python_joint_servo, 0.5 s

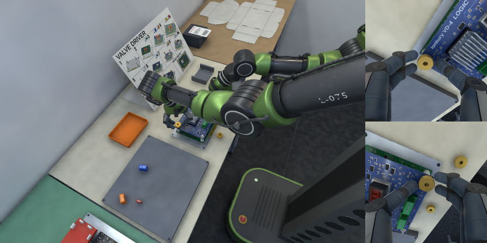R joints -20 -8 98 6 -50 170, 455 -74 50, 0 0 -100, -89 -46 0, 26, tips 0 -22 145, 12 21 147, -12 21 147. L joints -11 31 46 26 -108 41, 563 85 49, 0 0 -100, -88 -48 0, 27, tips 0 23 145, 12 -21 146, -12 -21 146. Torso joints 816. Base. Camera 283 507 766, 30 -50 -81, -88 -46 -5
right.servo_j([-0.355, -0.134, 1.705, 0.104, -0.877, 2.975])
right.gripper.move(0.026)
right.move_thumb(0.000, -0.022, 0.145)
right.move_index(0.012, 0.021, 0.147)
right.move_middle(-0.012, 0.021, 0.147)
left.servo_j([-0.185, 0.547, 0.796, 0.446, -1.887, 0.709])
left.gripper.move(0.027)
left.move_thumb(0.000, 0.023, 0.145)
left.move_index(0.012, -0.021, 0.146)
left.move_middle(-0.012, -0.021, 0.146)
torso.move(0.816)
base.move(0.000, 0.000, 0.000)

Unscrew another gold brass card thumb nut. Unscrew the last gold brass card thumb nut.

right.servo_j([-0.344, -0.131, 1.699, 0.148, -0.881, 2.906])
right.gripper.move(0.016)
right.move_thumb(0.000, -0.018, 0.145)
right.move_index(0.012, 0.016, 0.147)
right.move_middle(-0.012, 0.014, 0.147)
left.servo_j([-0.182, 0.543, 0.804, 0.465, -1.875, 0.748])
left.gripper.move(0.003)
left.move_thumb(0.000, 0.018, 0.145)
left.move_index(0.012, -0.015, 0.147)
left.move_middle(-0.012, -0.011, 0.146)
